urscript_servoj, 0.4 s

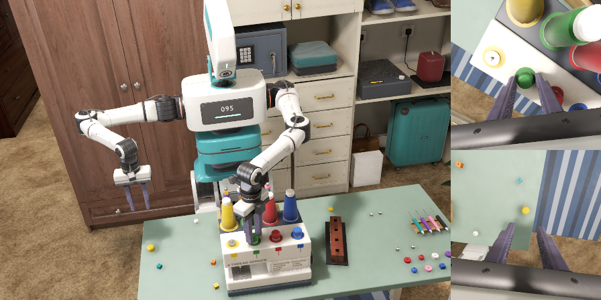R joints 108 85 -106 124 -88 90 -141, 342 -376 232, 0 0 -100, 0 -100 0, 45. L joints 91 1 -91 48 -88 90 90, 578 19 225, 0 0 -100, -68 74 0, 38. Torso joints 394. Base. Camera 1663 -105 1270, -84 5 -54, 11 99 -9
servoj([1.8772, 1.4834, -1.8475, 2.1695, -1.5390, 1.5794, -2.4545]) # right
rq_move(165) # right
servoj([1.5895, 0.0117, -1.5886, 0.8333, -1.5440, 1.5740, 1.5636]) # left
rq_move(180) # left
set_torso([0.394])
set_base([0.000, 0.000, 0.0000])

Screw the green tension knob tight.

servoj([1.5903, 0.0133, -1.5905, 0.8346, -1.5411, 1.5716, 1.9876]) # left
rq_move(216) # left
